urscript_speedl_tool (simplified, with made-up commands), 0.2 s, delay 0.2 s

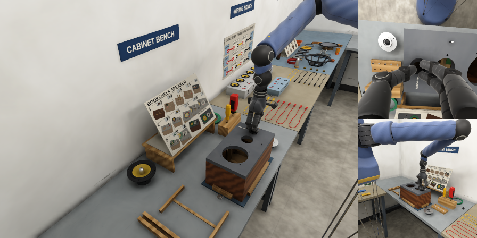R 339 682 917, -1 100 0, -61 0 -79, 5, tips 0 -13 174, 15 14 176, -15 14 176. Base. Camera 890, -3 56 83, 100 6 0

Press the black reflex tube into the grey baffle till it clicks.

speedl(in_tool([0.003, 0.001, 0.026, 0.00, 0.00, 0.00]), a=5)
rq_move(228)
set_thumb([0.000, 0.000, 0.000])
set_index([0.000, 0.000, 0.000])
set_middle([0.000, 0.000, 0.000])
set_base([0.000, 0.000, 0.00])
